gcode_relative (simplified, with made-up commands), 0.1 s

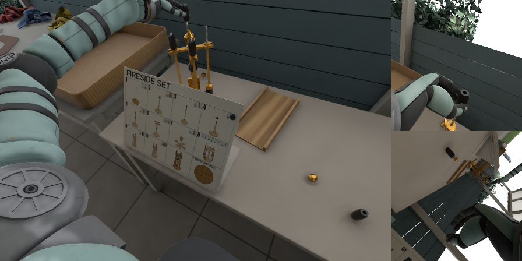R 460 -438 229, 97 -26 -1, 26 96 -5, 16, tips 13 25 105, 20 54 105, 6 53 105. L 694 453 361, 59 -67 -45, -75 -66 1, 17, tips 13 -25 104, 18 -54 105, 3 -53 105. Base. Head 32 44. Camera 151 44 598, 48 38 -79, 52 -85 -9

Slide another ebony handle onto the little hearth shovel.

T1 G91 G1 X0.0 Y0.0 Z0.0 A0.0 B0.0 C0.0 S15.7
T2 G91 G1 X0.8 Y0.2 Z-2.2 A1.9 B1.0 C0.0 S1.7
